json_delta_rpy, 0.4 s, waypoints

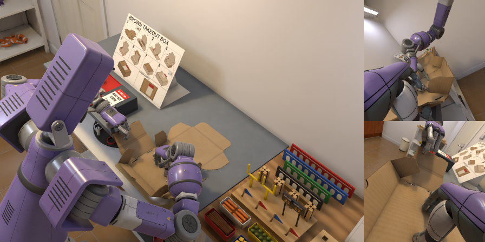R 431 -12 18, -7 5 -100, 18 98 3, 52, tips 15 13 124, 21 80 125, 4 80 125, -12 81 122. L 367 165 78, 8 -40 -91, -18 89 -41, 26, tips 17 -18 107, 16 -75 108, 6 -44 74, -10 -41 66. Base. Camera -172 -847 1272, 46 55 -69, 77 -63 1

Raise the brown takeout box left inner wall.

{"right": {"position": {"x": -0.5, "y": -0.3, "z": -13.7}, "rotation": {"roll": 1.3, "pitch": 0.3, "yaw": 0.3}, "grip": 0.50, "thumb": {"thumb_x": -3.2, "thumb_y": 4.6, "thumb_z": 0.1}, "index": {"index_x": 0.0, "index_y": -0.4, "index_z": 0.1}, "ring": {"ring_x": 0.0, "ring_y": -0.2, "ring_z": 0.0}}, "left": {"position": {"x": 17.3, "y": -60.1, "z": 44.6}, "rotation": {"roll": -5.1, "pitch": -0.8, "yaw": 0.0}, "grip": 0.27, "thumb": {"thumb_x": -0.8, "thumb_y": -1.0, "thumb_z": -0.9}, "index": {"index_x": 0.0, "index_y": -0.1, "index_z": 0.0}, "middle": {"middle_x": 0.0, "middle_y": 0.0, "middle_z": -0.1}, "ring": {"ring_x": 0.0, "ring_y": 0.1, "ring_z": 0.0}}, "base": {"forward": 0.0, "left": -0.1, "turn_left": 0.0}}
